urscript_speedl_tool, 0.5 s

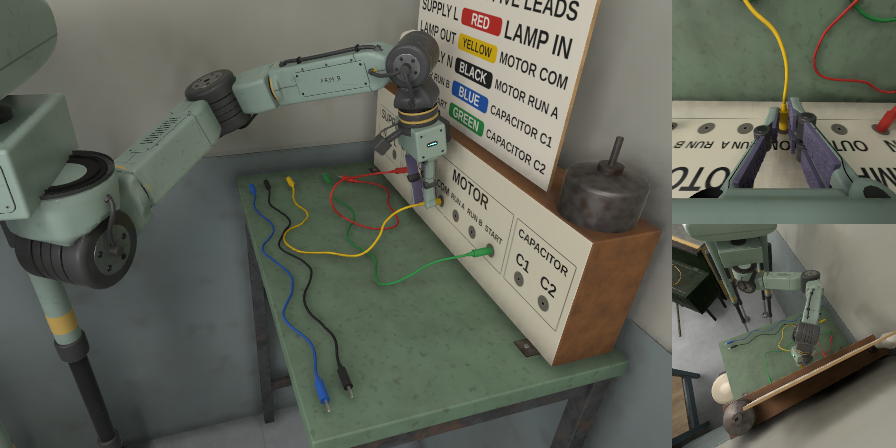R 168 413 783, 20 98 7, -30 0 95, 11. Base. Camera 504, 1 52 86, 100 -1 0

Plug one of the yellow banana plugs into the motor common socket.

speedl(in_tool([-0.001, 0.001, 0.000, 0.01, 0.03, 0.00]), a=5)
rq_move(255)
set_base([0.000, 0.000, 0.000])
